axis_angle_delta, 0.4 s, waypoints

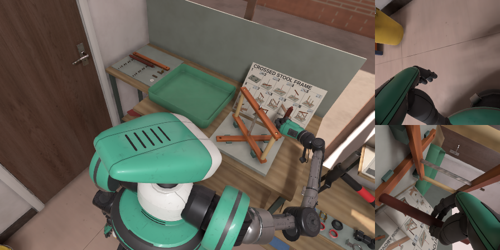R 690 -294 1025, 93 25 -29, -26 97 0, 15, tips 15 32 124, 24 62 125, 6 62 125, -10 43 56, -22 42 51. L -5 334 321, 5 -47 -88, 40 -80 45, 96, tips 15 12 123, 21 -106 124, 4 -106 125, -13 -107 122, -28 -104 102. Base. Camera -224 -171 1829, 61 27 -75, 46 -88 6

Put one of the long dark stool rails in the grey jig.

right position: 0.1 0.3 0.0; rotation: -0.80 0.41 0.44 1.1; gripper: 0.0; thumb: 0.1 2.2 -0.8; index: -0.2 -1.0 -0.3; middle: -0.1 -1.3 -0.6; ring: 0.0 0.0 0.0; little: 0.0 0.0 0.0
left position: 0.0 0.0 0.0
base: 0.0 0.0 0.0
